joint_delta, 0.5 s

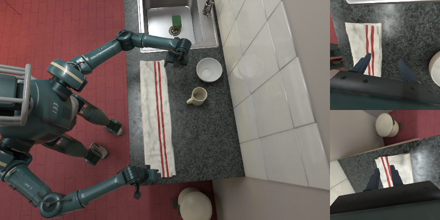R joints 98 5 -101 63 -93 64 116, 622 34 108, 39 17 -91, -75 -52 -42, 30. L joints 69 72 -52 64 -101 115 -75, 399 580 116, -20 -8 -98, 88 42 -21, 77. Torso joints 419. Camera 641 109 1153, -14 22 -97, 86 52 -1

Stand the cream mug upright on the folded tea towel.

R547603509666509537551500 L606346439412359429226529 T501
